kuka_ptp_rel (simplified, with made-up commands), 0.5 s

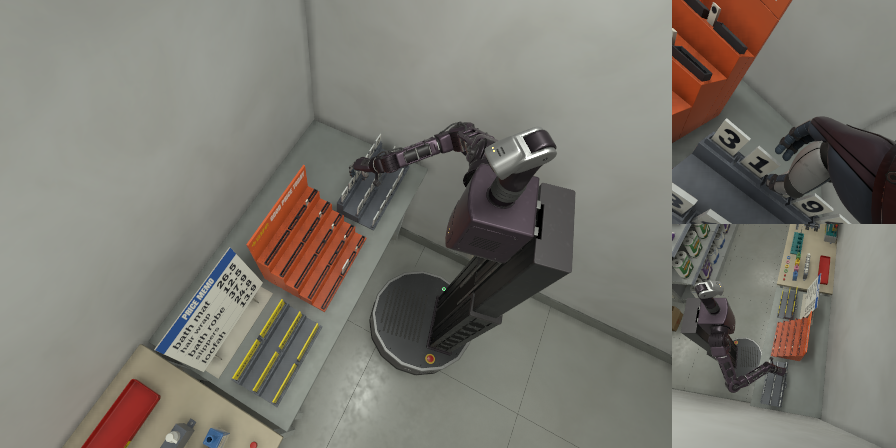R joints 10 52 -39 102 6 -50 65, 464 -287 184, 13 -3 -99, 97 -20 13, 26, tips 13 20 105, 20 59 106, 5 59 106, -9 34 55, -18 33 50. Torso joints 874. Base. Camera 278 558 1483, 14 -42 -90, -95 -30 -1

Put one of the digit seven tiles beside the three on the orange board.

PTP_REL {A1 0.62, A2 2.87, A3 0.54, A4 -8.17, A5 4.92, A6 9.44, A7 -3.27}
GRIP(26.6)
